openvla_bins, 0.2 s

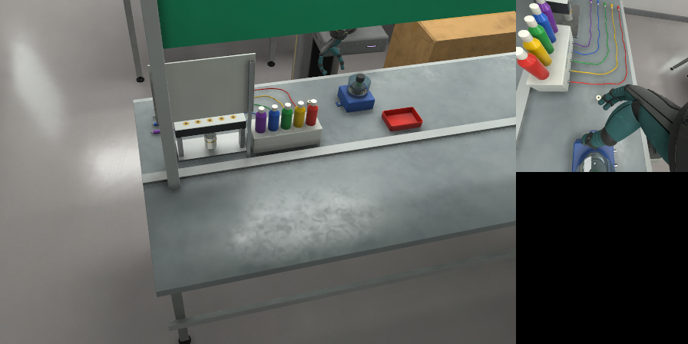R 275 -375 1807, 33 90 27, -83 14 54, 57, tips 13 4 104, 20 74 105, 6 74 105. Base. Camera 1249, 3 -67 -74

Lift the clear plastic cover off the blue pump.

153 124 131 168 149 157 182 128 128 128 128 128 128 128 128 128 128 128 128
